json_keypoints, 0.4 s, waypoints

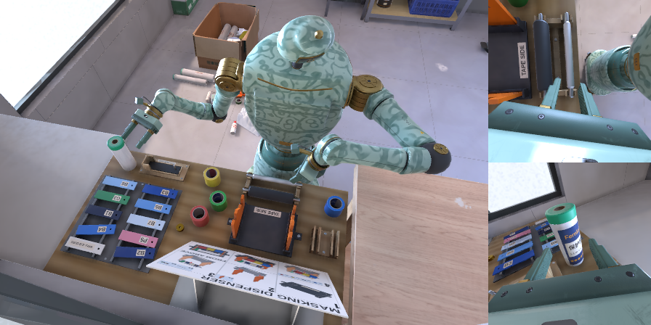R 386 -574 88, 90 -35 -26, -37 -93 0, 72. L 402 63 83, -5 -42 -91, -96 26 -6, 34. Base. Camera 967 43 956, -55 -16 -82, -24 97 -3
{"right": {"points": [278.5, -531.6, 120.0, 403.0, -531.5, 88.4, 369.4, -616.7, 88.5]}, "left": {"points": [408.3, 113.5, 191.4, 375.7, 70.2, 81.0, 428.0, 56.0, 84.5]}, "base": [0.0, 0.0, 0.000]}

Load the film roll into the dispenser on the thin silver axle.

{"right": {"points": [278.5, -531.3, 120.4, 403.0, -531.3, 88.7, 369.3, -616.5, 88.8]}, "left": {"points": [397.3, 131.2, 158.9, 369.4, 73.4, 53.9, 423.7, 72.1, 54.2]}, "base": [0.1, 0.1, 0.000]}
